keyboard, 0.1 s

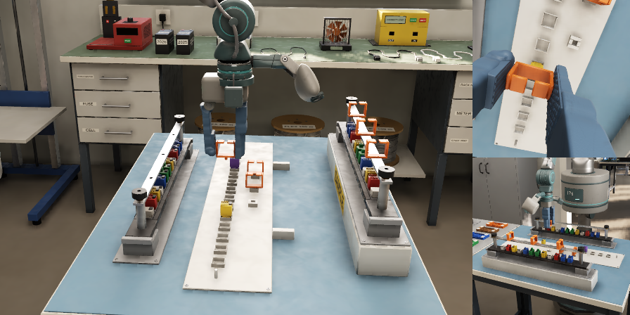R 1 376 961, 1 100 0, 100 -1 -7, 37. Base. Camera 504, 0 38 93, 100 -1 0

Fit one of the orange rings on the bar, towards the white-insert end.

> a20 r3 s7 x9
